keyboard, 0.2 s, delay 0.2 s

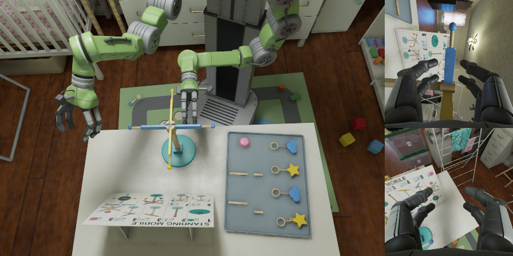R -398 782 341, -29 71 -64, -91 0 42, 61, tips 18 -39 147, 18 39 147, -18 38 147, -18 -38 147. L -71 938 447, 1 2 -100, 4 -100 -2, 42, tips 19 29 146, 18 -29 147, -18 -29 146, -18 28 146. Base. Camera 1201, -6 91 40, 100 7 0

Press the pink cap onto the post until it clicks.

R> d6 r9 s1 q1 j1 L> d15 f15 w6 i6 q7 j14
